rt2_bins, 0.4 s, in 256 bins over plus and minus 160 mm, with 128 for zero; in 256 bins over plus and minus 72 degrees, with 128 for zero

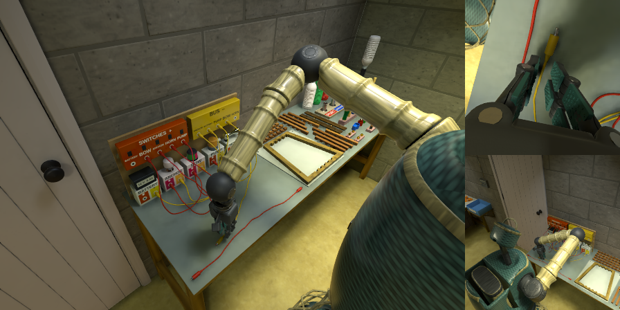R 504 183 34, 3 -9 -100, 94 35 -1, 20. Camera 100 458 762, 63 -46 -63, -59 -81 1

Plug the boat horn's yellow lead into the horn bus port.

0 128 128 117 128 128 128 209
